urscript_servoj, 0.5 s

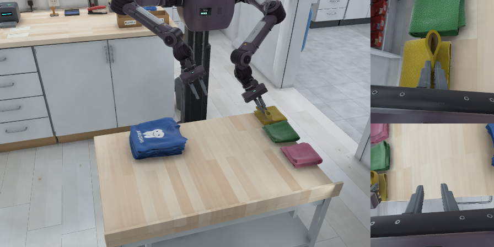R joints 103 57 -123 110 -31 -13 -39, 568 -181 951, 53 30 -80, 1 -94 -34, 31. L joints 87 4 -125 70 -67 -31 -25, 613 122 848, 53 38 -75, 1 -89 -45, 5. Torso joints 763. Base. Camera 1842 -619 1713, -79 23 -56, 27 96 2
servoj([1.7923, 0.9949, -2.1411, 1.9152, -0.5497, -0.2323, -0.6797]) # right
rq_move(184) # right
servoj([1.5238, 0.0721, -2.1861, 1.2281, -1.1688, -0.5408, -0.4370]) # left
rq_move(243) # left
set_torso([0.763])
set_base([0.000, 0.000, 0.0000])

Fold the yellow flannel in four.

servoj([1.7921, 0.9939, -2.1409, 1.9152, -0.5498, -0.2327, -0.6790]) # right
servoj([1.4593, -0.0269, -2.2112, 1.0998, -1.1971, -0.5519, -0.4523]) # left
rq_move(255) # left
set_base([0.000, 0.000, -0.0002])
